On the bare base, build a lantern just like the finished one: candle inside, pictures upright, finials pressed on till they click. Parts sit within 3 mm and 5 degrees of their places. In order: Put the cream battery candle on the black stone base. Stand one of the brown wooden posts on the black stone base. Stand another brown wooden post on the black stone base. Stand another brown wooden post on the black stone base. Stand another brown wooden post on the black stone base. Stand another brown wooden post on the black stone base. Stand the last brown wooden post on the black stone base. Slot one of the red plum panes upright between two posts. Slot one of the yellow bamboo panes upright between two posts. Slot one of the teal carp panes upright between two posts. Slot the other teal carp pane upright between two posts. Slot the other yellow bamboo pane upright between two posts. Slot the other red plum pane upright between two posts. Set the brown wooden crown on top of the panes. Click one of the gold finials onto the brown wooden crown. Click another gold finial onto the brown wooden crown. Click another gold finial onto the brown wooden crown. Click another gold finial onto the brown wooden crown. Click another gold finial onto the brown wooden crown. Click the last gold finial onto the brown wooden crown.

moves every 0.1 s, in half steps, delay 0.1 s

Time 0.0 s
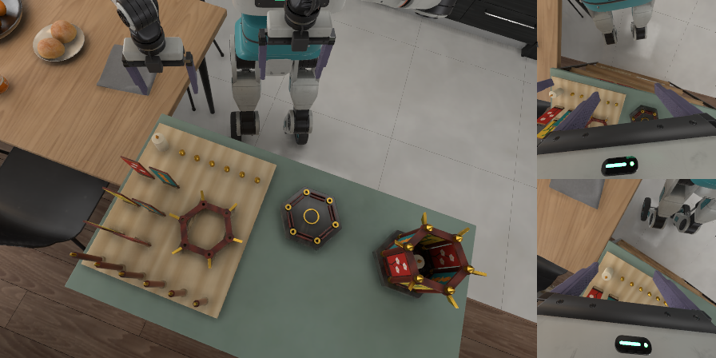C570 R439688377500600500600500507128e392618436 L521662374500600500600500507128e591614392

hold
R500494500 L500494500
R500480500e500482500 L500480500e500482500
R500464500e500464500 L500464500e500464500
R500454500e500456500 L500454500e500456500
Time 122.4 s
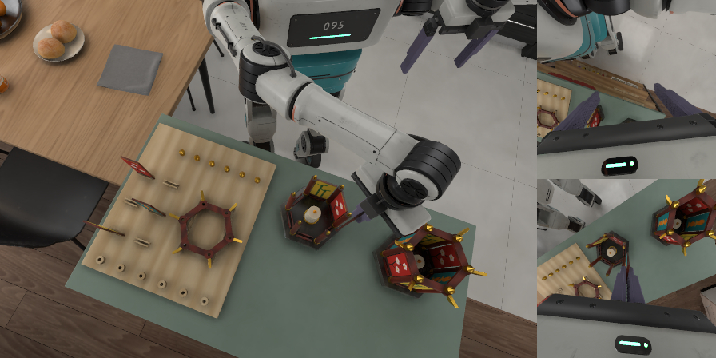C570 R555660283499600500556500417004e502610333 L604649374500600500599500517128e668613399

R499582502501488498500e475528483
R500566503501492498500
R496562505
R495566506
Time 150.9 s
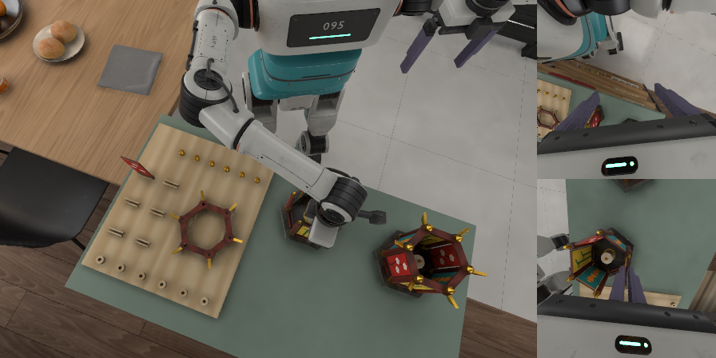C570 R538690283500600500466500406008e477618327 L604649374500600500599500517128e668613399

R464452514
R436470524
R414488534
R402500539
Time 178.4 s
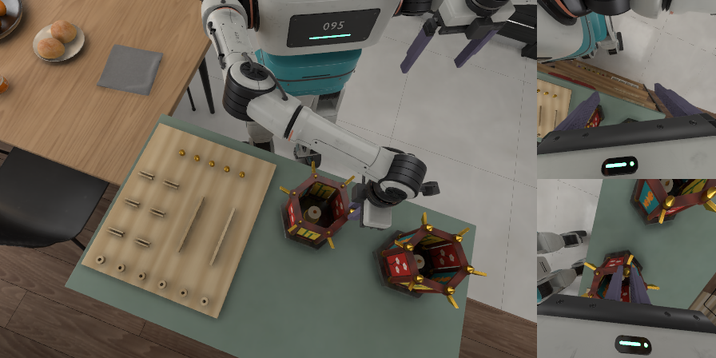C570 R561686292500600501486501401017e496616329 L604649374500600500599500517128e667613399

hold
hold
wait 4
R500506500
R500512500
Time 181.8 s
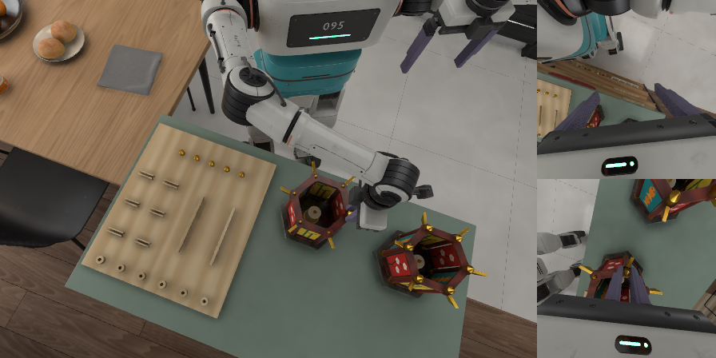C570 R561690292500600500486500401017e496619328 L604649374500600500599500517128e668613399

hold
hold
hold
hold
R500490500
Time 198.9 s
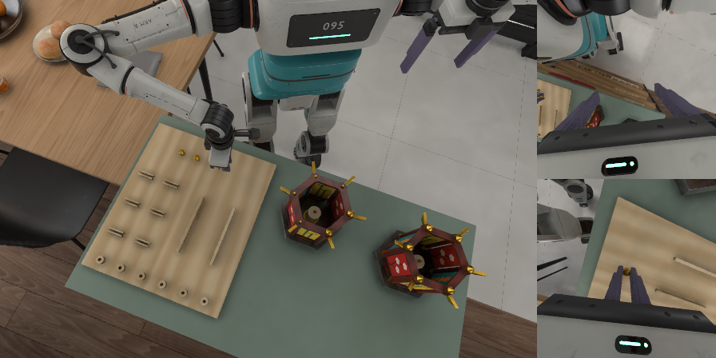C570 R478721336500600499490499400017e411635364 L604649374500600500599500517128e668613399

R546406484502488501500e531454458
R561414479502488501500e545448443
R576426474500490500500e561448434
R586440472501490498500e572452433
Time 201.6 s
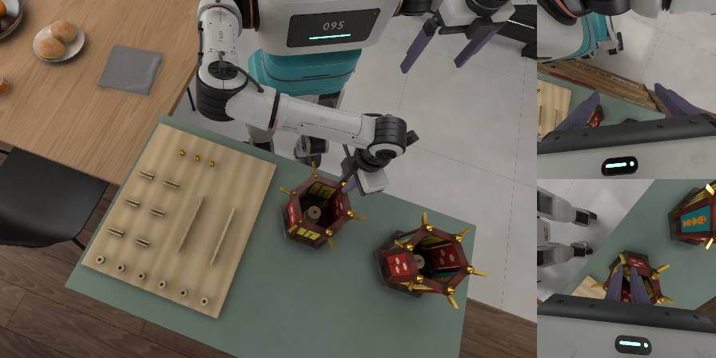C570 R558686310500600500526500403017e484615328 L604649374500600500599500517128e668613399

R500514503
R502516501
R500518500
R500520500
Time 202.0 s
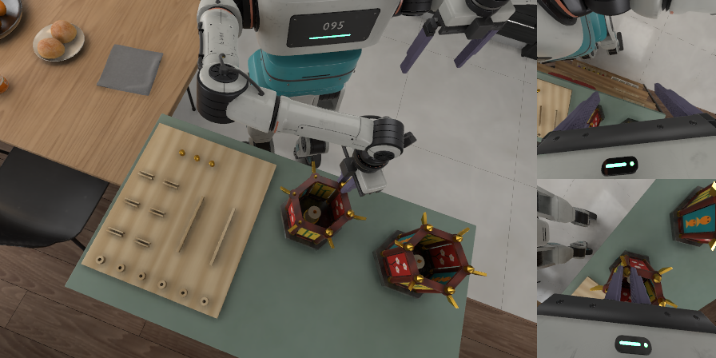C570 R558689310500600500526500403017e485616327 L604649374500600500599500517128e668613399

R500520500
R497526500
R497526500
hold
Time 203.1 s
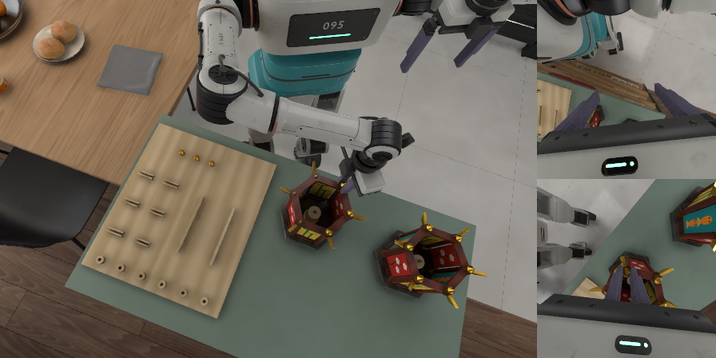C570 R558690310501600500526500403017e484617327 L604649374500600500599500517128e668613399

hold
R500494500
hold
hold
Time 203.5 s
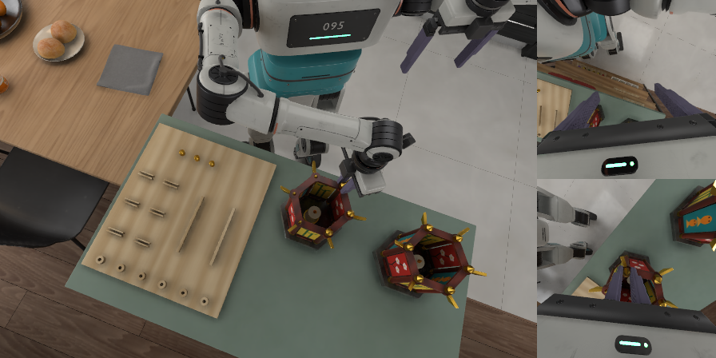C570 R558690310500600500526500403017e484617327 L604649374500600500599500517128e668613399

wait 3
R499502502
R499504502499500502517
R500504500
hold
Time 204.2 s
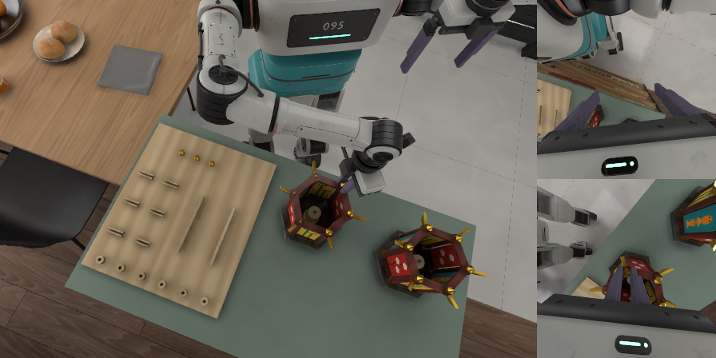C570 R558690310500600500526500403017e484617327 L604649374500600500599500517128e668613399

hold
hold
hold
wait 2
R500488500
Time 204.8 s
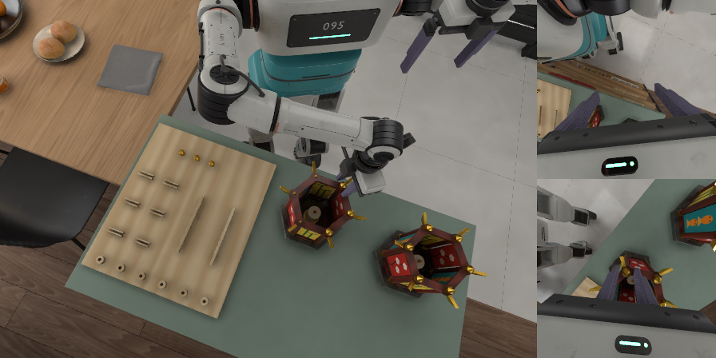C570 R558690310500600500526500403034e485617327 L604649374500600500599500517128e668613399

R497474500
R492456503500504500500
R483444507501506498500
R461454514500508500500
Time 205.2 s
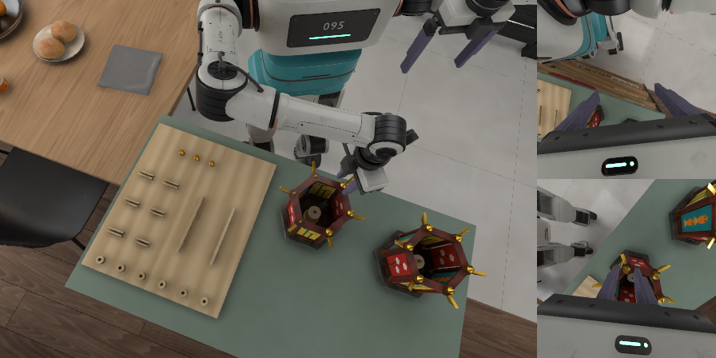C570 R557685311500600500525500403034e484614328 L604649374500600500599500517128e668613399

R439472521500508500503
R421498526502508501500e420486509
R410518530502510501500
R408532531502510501500
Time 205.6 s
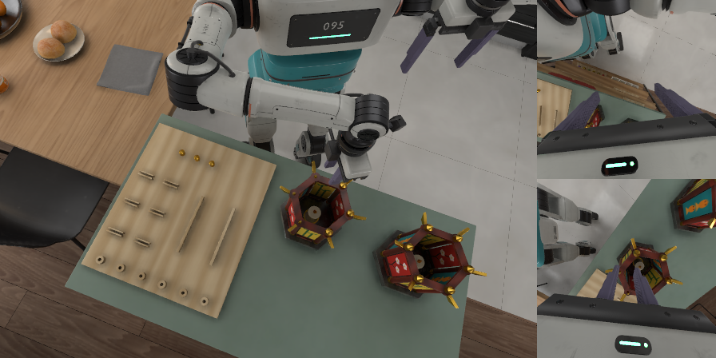C570 R545678315500600500519500402034e471610330 L604649374500600500599500517128e668613399

R408540531502510501504
R408542531502510501500
R410542530502510501500
R411544531502510501500
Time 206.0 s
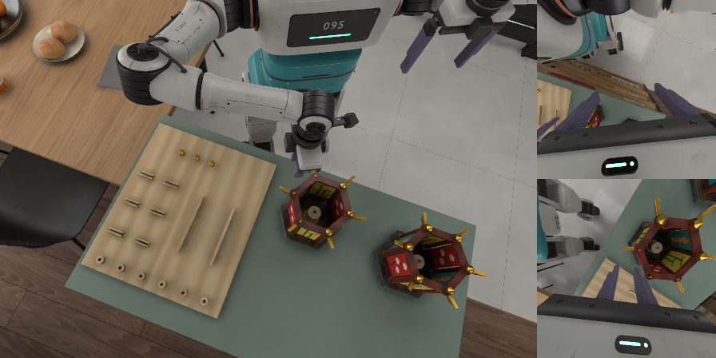C570 R524686322500600500511500401035e450613334 L604649374500600500599500517128e668613399

R411544531502510501500e416522544
R410544530502510501500
R410542530500510500500
R411542531500510500500
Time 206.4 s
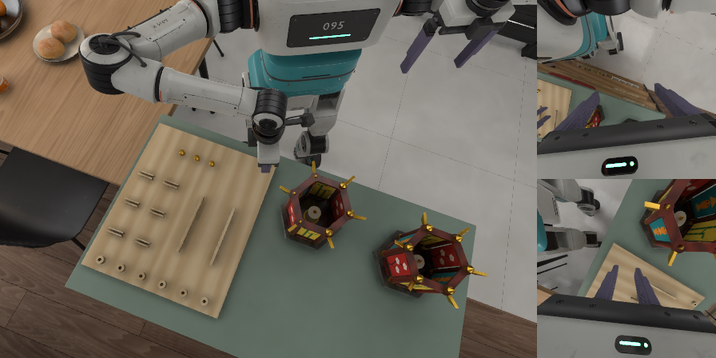C570 R504696328500600500503500400038e431619343 L604649374500600500599500517128e668613399

R411544531502510501503
R411546531500510503500
R413548530500510503500
R417554528502510501500
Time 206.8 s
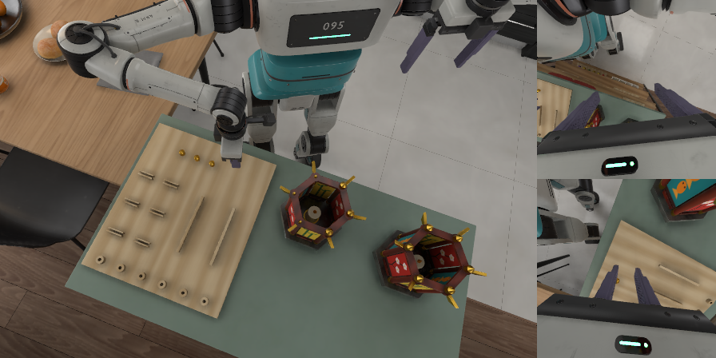C570 R484706335501600500496500400038e414629360 L604649374500600500599500517128e668613399

R424560526502510501500
R442562521500508503500
R461558514499506502500
R479542506500506500500
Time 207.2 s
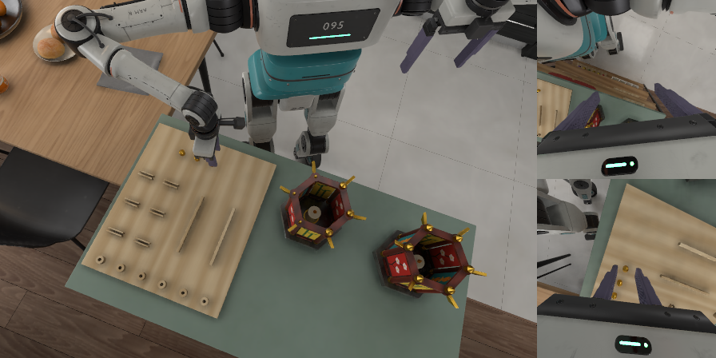C570 R468719341500600500489500401041e405638378 L604649374500600500599500517128e668613399

R493526502
R500512500
hold
hold
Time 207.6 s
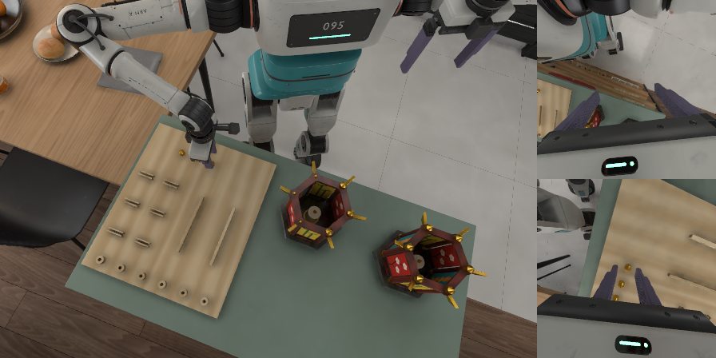C570 R465726342500600500486500401041e404639380 L604649374500600500599500517128e668613399

R500500500
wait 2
R500506497
R500516497499500502492
R500526497
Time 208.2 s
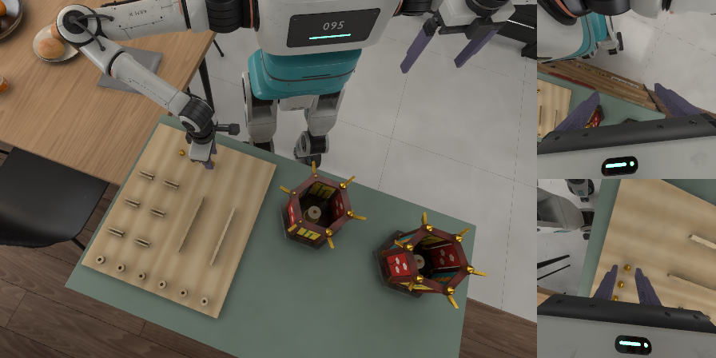C570 R465727341500600500486500401041e404639380 L604649374500600500599500517128e668613399

R500534497500498500489
R500528497
R500518500500500500500
R500508500
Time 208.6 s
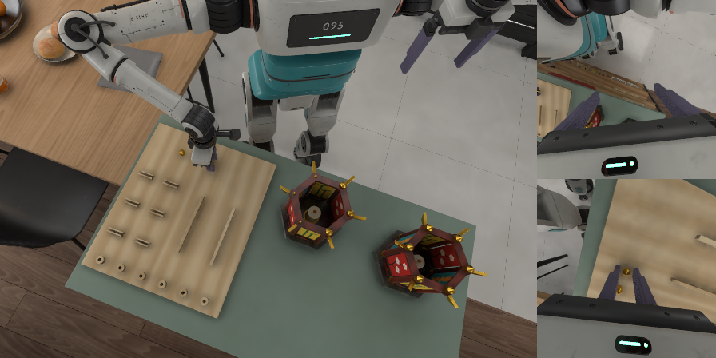C570 R465733341500600500487500401030e405639377 L604649374500600500599500517128e668613399

hold
hold
R500500500500500500470
hold
hold
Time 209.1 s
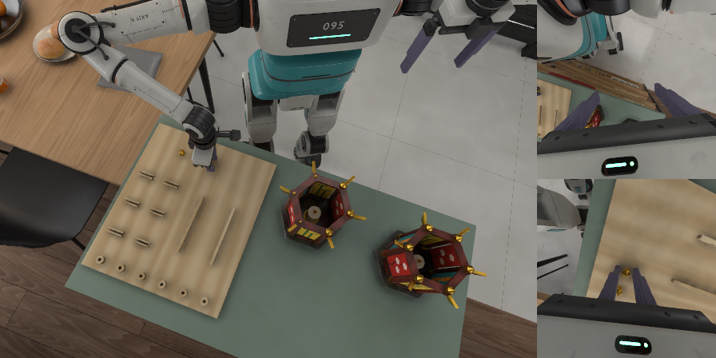C570 R466734341500600500487500401027e405639376 L604649374500600500599500517128e668613399

hold
hold
hold
R500488500
R500472500
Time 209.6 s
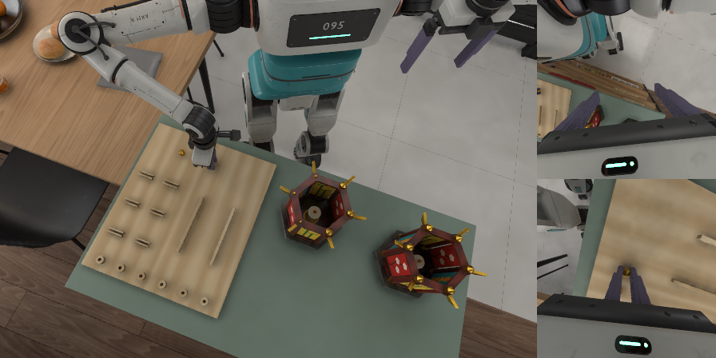C570 R465733341499600500487500401017e405639376 L604649374500600500599500517128e668613399

R503446497500496500500
R509422492500492500500
R521412482500490500500
R534410471502488501500
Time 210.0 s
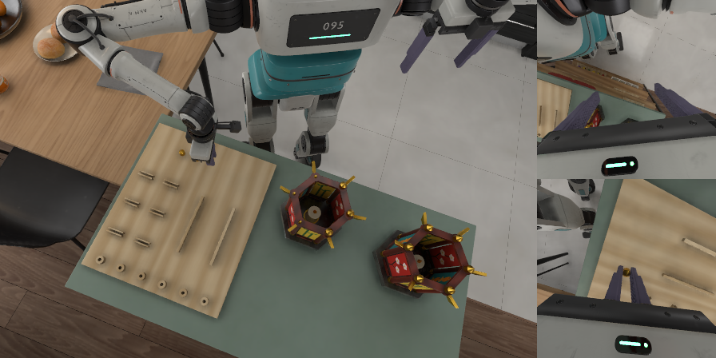C570 R467720339500600499490499400017e404638379 L604649374500600500599500517128e668613399

R546416460502488501500
R556426451501488498500e539454422
R566438443501488498500e551450415
R570446439500490500500
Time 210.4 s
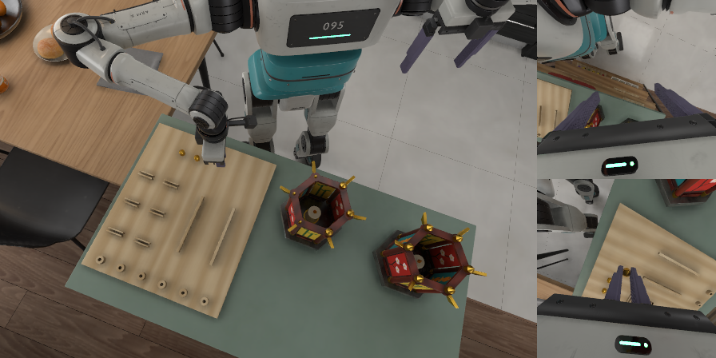C570 R476704332500600500498500400017e410631366 L604649374500600500599500517128e668613399

R574454437500490500500
R577460434498488499500
R577462434498488499500
R574462434498490499500
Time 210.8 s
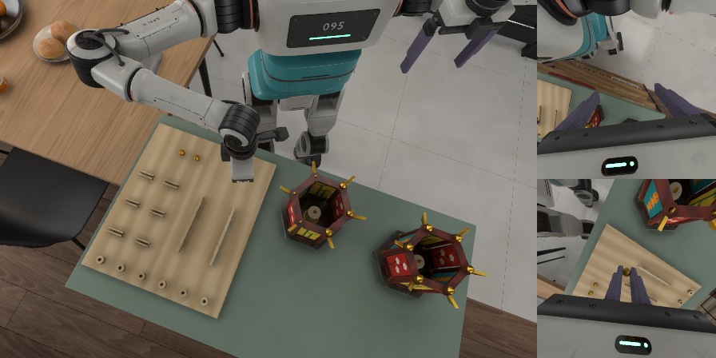C570 R492693318499600501507501400017e424623348 L604649374500600500599500517128e667613399

R574462434498490499500
R575464433498488499500
R577466434498488499500e584478459
R577470434498490499500
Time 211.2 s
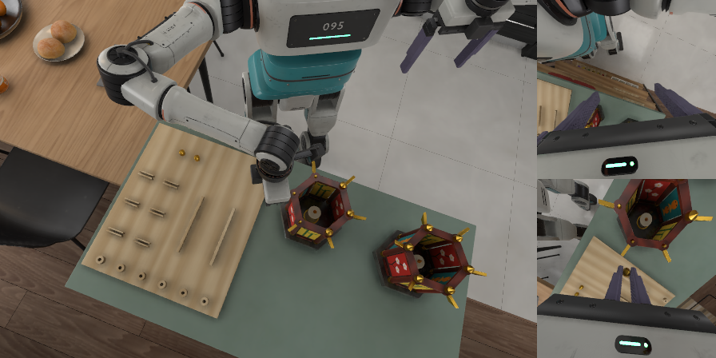C570 R511684301500600501517501401017e442618336 L604649374500600500599500517128e667613399

R572480436497490500500
R566494441497490500500
R548512454496492499500
R528528471497494497500
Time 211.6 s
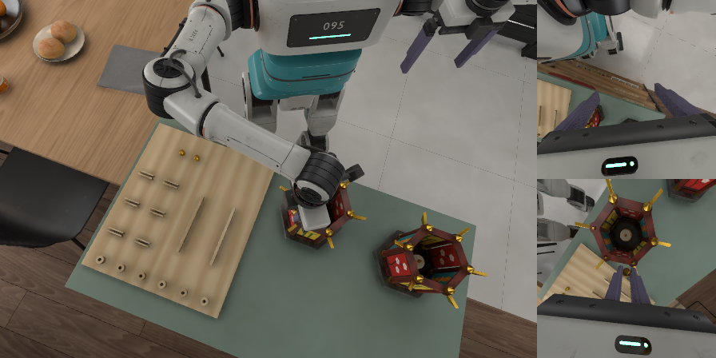C570 R525680289499600501523502403017e462616329 L604649374500600500599500517128e668613399

R511532488
R503524497
R498514499
R498504499
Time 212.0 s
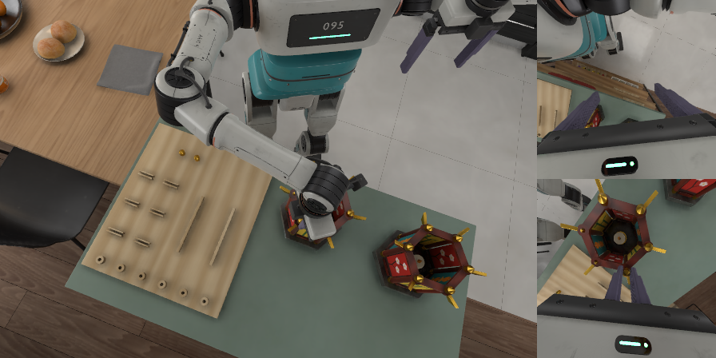C570 R529686286500600500526500403017e466619327 L604649374500600500599500517128e668613399

hold
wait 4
R500504503
R500510506
R500514503
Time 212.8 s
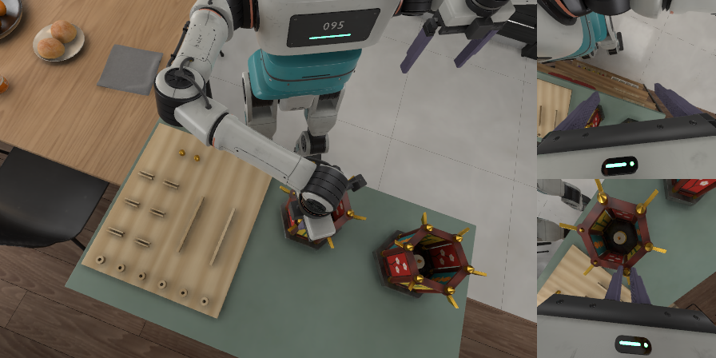C570 R529687286500600500526500403017e466619327 L604649374500600500599500517128e668613399

R500516500
R500520500
R500522500
R499522502
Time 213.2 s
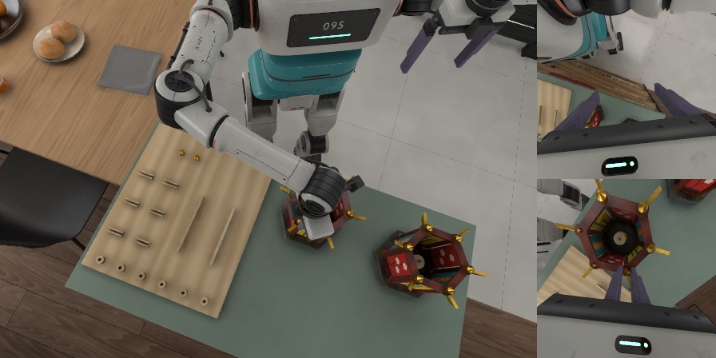C570 R529690286500600500526500403017e466621327 L604649374500600500599500517128e668613399

R499528502
R497528500
R497524500
hold
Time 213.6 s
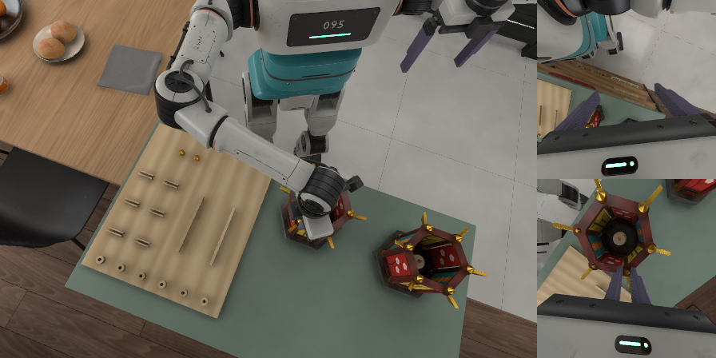C570 R529691286501600499526499403017e466622327 L604649374500600500599500517128e668613399

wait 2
R497516500
R497508500
R497500500
R499494502
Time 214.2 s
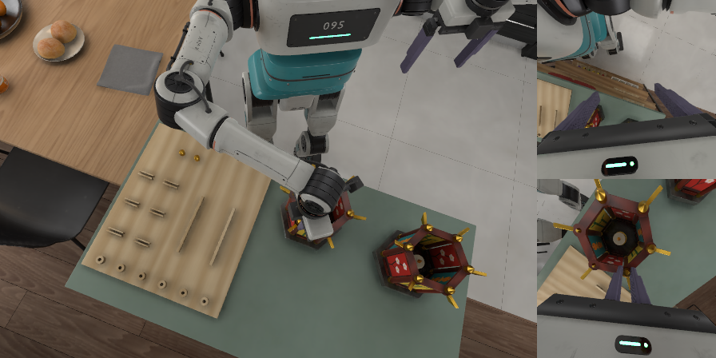C570 R529691286501600500526500403017e465622327 L604649374500600500599500517128e668613399

hold
R500494500
hold
hold
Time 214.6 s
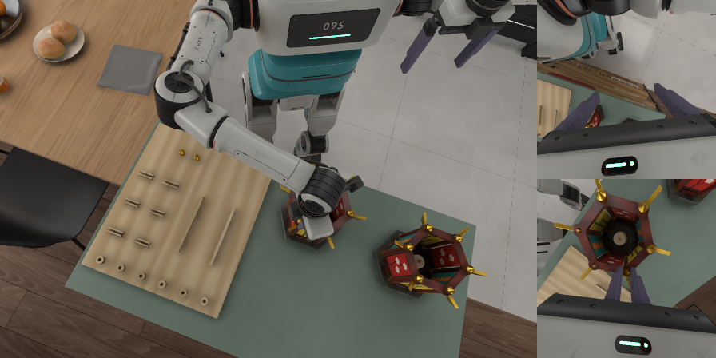C570 R529690286500600500526500403017e466621327 L604649374500600500599500517128e668613399

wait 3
R499502502
R499504502500500500517
hold
hold
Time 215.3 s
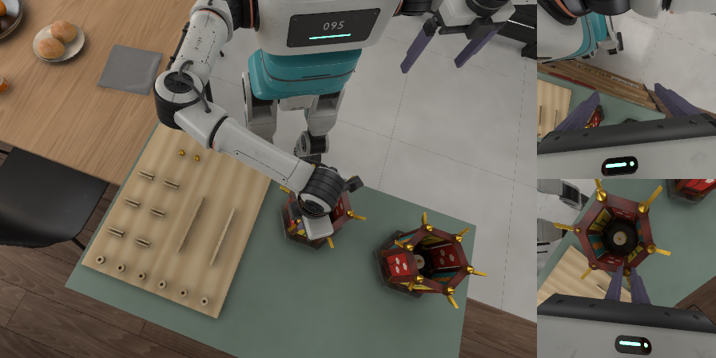C570 R529691286501600500526500403017e465621327 L604649374500600500599500517128e668613399

hold
hold
hold
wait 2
R500488500
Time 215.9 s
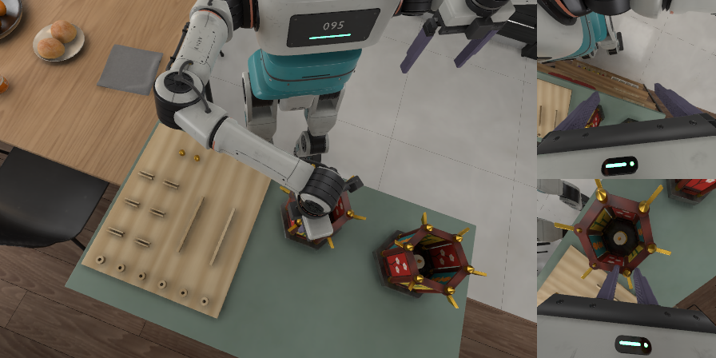C570 R529691286501600500526500403034e465621327 L604649374500600500599500517128e668613399

R500474500
R495456503500504500500
R487446512500506500500
R470456525502506501500e471470515
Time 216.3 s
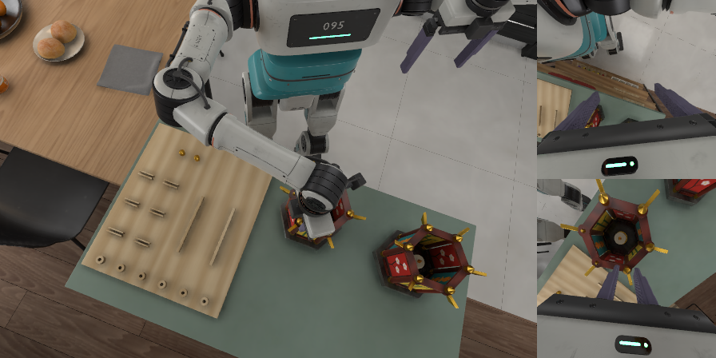C570 R529687287500600500526500403034e465619327 L604649374500600500599500517128e668613399

R454476537502508501503
R436500548500510500500
R427520556500510500500
R424536559502510501500
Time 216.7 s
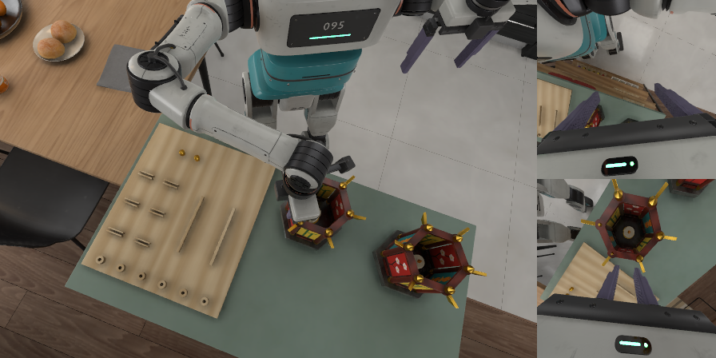C570 R519679294500600500519500402034e453615332 L604649374500600500599500517128e668613399

R427544559502510501500
R429548557502510501500
R429548557503510500500
R429548557503510500500
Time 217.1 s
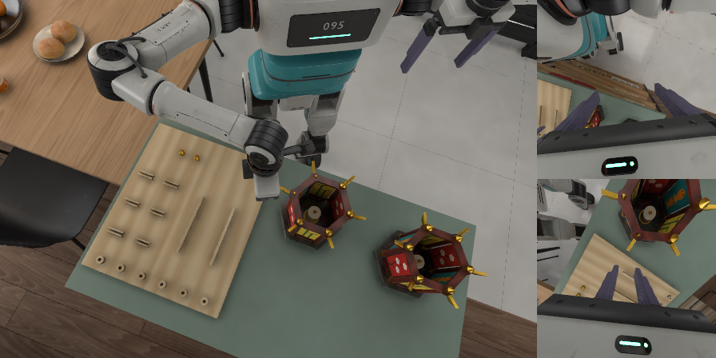C570 R505687306500600499512499401037e435619340 L604649374500600500599500517128e668613399

R429548557502510501503
R429546557502510501500
R429546557502510501500
R429548557502510501500
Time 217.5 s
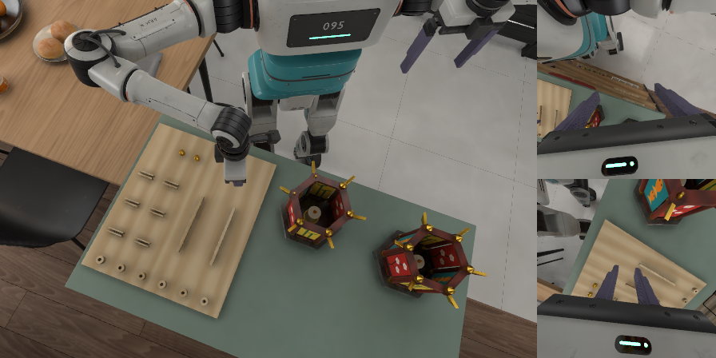C570 R487699320500600500503500400037e419627353 L604649374500600500599500517128e668613399

R429548557502510501503
R430546556500510500500
R430548556500510500500
R430550556502510501500
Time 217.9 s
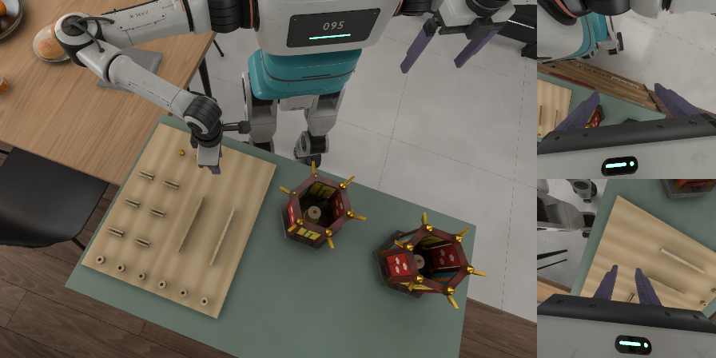C570 R471709332500600500496500400041e407635372 L604649374500600500599500517128e668613399

R433550553502510501500
R446548543502508501500
R460542534502506501500e495516560
R476532519500504500500
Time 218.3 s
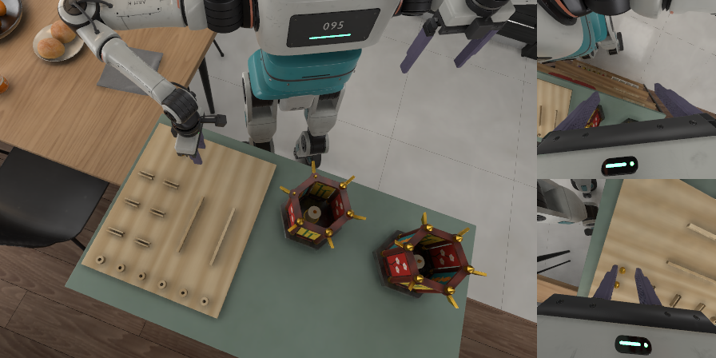C570 R457720343500600500488500401041e401641393 L604649374500600500599500517128e668613399

R490520505
R499510502
hold
R500500500
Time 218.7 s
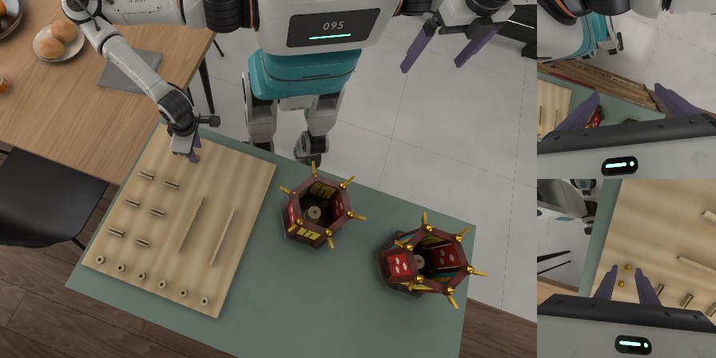C570 R453725346501600500487500401041e401642398 L604649374500600500599500517128e668613399

hold
hold
R500508497499502502500
R498516496499502502493
R500526497
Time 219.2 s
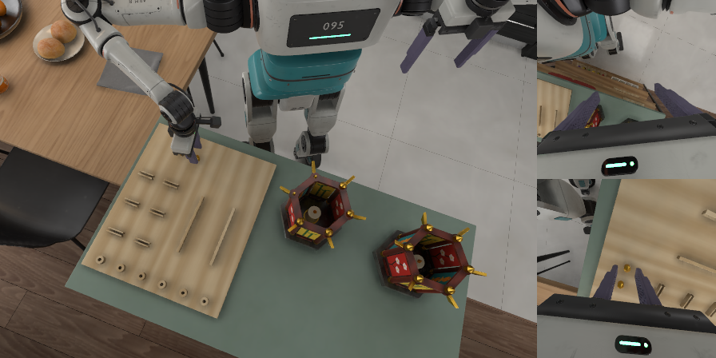C570 R453727345500600500486500401041e401642397 L604649374500600500599500517128e668613399

R500534497500500500489
R500530497
R498518499
R500508500500500500500
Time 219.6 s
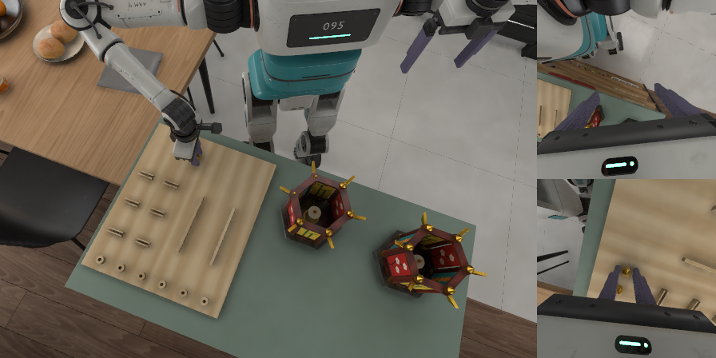C570 R453733345500600500486500401030e401641394 L604649374500600500599500517128e668613399

hold
hold
R500500500500500500470
hold
hold
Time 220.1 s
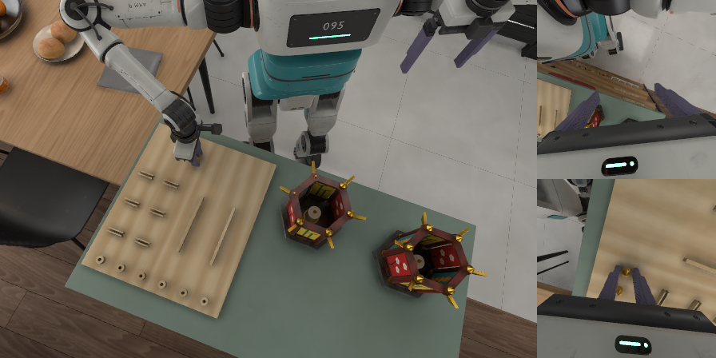C570 R453734345500600500486500401030e401641393 L604649374500600500599500517128e668613399

hold
hold
hold
R500486500500502500500
R502470501500504500500
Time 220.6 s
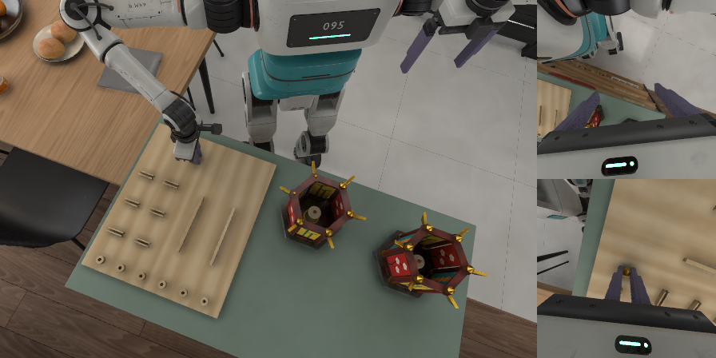C570 R453734345500600500486500401017e401641393 L604649374500600500599500517128e668613399

R511446496500510500500
R524426491500516500500
R544422486502520501500
R564426479503522500500
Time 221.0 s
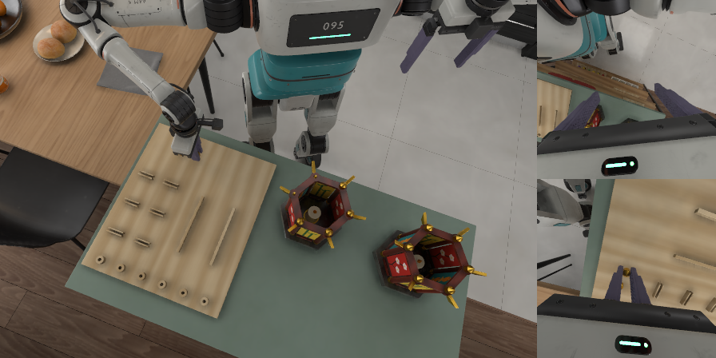C570 R456722344500600499478499402017e401641394 L604649374500600500599500517128e668613399

R578434472501522498500
R586444472500522500500e535460390
R592454471500524500500e548450385
R594458468500524497500
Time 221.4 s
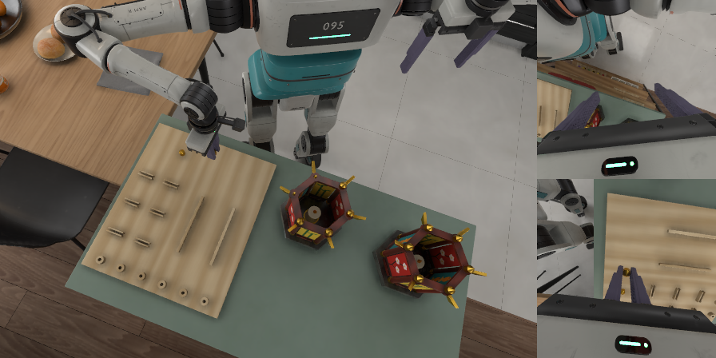C570 R469709340499600500464500407017e406635374 L604649374500600500599500517128e668613399

R596462467500522497500
R596464467500522497500
R596464467498524499500
R597464468500524500500e586456429
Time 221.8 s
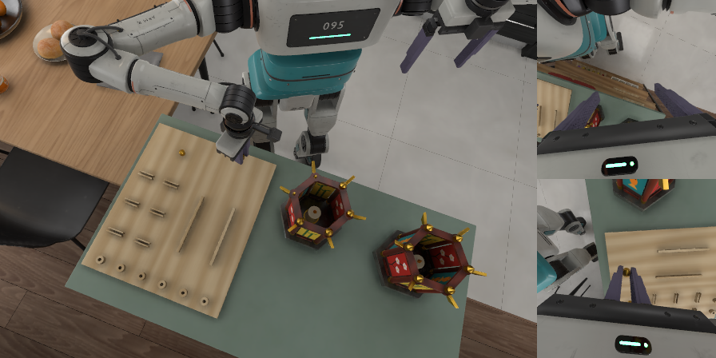C570 R490700333499600500448500414017e421625351 L604649374500600500599500517128e668613399

R597464468500522500500
R596464467498522499500
R596464467500522497500
R594466468500522497500
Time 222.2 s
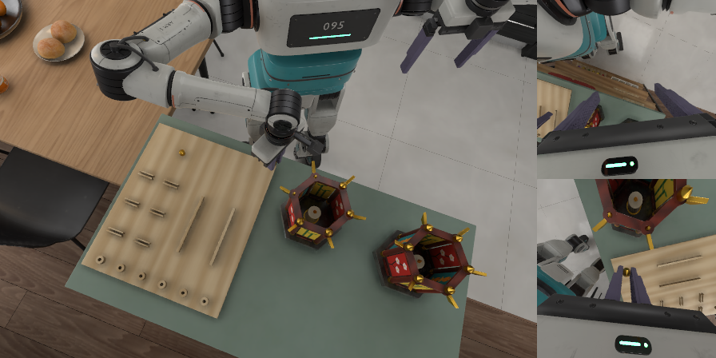C570 R515691325499600500432500427017e442616337 L604649374500600500599500517128e668613399

R592470469498522499500
R585478470498520499500
R562490478498514499500
R539504486498510499500e537494495
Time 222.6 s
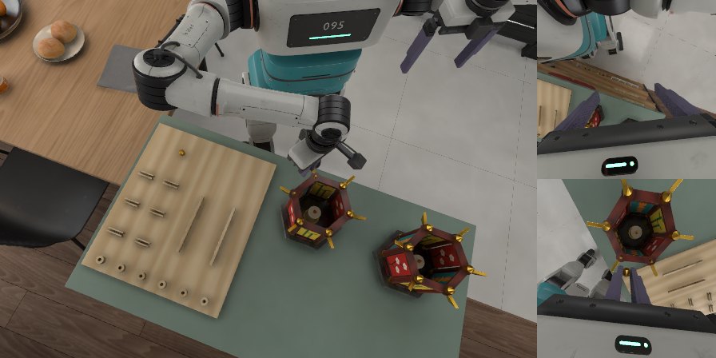C570 R535684318499600501421500439017e461612330 L604649374500600500599500517128e667613399

R517512493
R504514498
R497512500
hold
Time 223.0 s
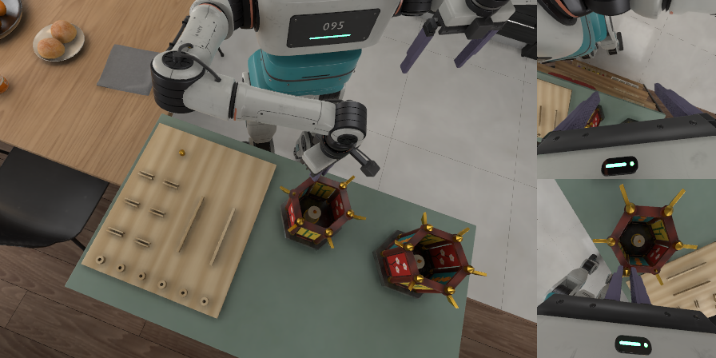C570 R540686316500600500418500443017e467612329 L604649374500600500599500517128e667613399

R500500500
hold
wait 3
R500506500
R500512500
